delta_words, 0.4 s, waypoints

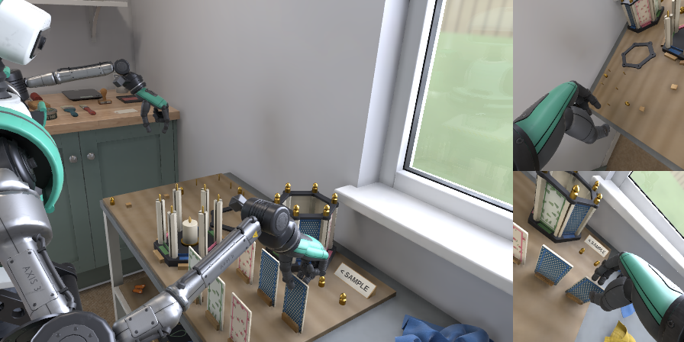R 104 510 669, 2 100 4, 78 -4 63, 18, tips 15 31 124, 24 64 125, 6 63 125, -10 40 66, -22 39 59. L -318 400 1304, -1 100 0, -100 -1 0, 20, tips 15 -22 124, 15 -72 125, 6 -43 74, -9 -40 66, -22 -39 59. Base. Camera 637, 2 38 92, 100 -4 0

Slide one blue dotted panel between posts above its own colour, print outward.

R down 2 away 1 tipaway 0 close 6t500506500i498496500m499496500r500500500l500500501 L right 0 close 1t500499500i500500500m500500500r500500500l500500500 B500500500
